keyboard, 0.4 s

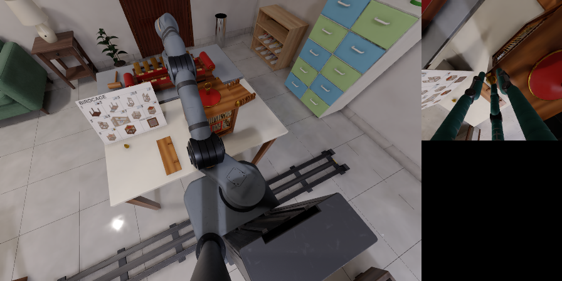R -175 587 682, 0 100 -1, 91 1 42, 34. Base. Camera 873, 0 87 49, 100 0 0

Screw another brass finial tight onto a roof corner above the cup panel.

> r1 s1 q49 j1
